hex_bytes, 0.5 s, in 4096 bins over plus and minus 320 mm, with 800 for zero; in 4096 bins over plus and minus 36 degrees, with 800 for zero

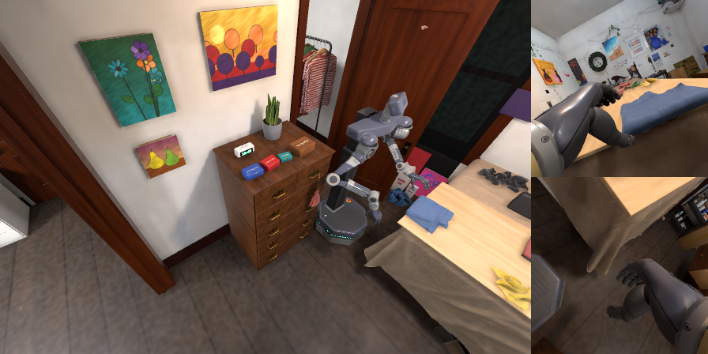R 804 1388 984, -22 96 20, 76 29 -58, 55, tips 15 12 124, 21 82 125, 4 82 125, -12 83 122, -27 85 109. L 1238 1285 1190, 20 66 -72, -42 72 55, 80, tips 15 1 124, 21 -94 125, 3 -94 125, -13 -95 122, -28 -95 107. Base. Camera 1380, 0 69 72, 100 0 0

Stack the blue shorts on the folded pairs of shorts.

9358A87436BB8A78245357FF7E08008008138008008168008008168007FF81780080E81582286E7D781C2A2800800800800800800800800800800800800800800800800800800
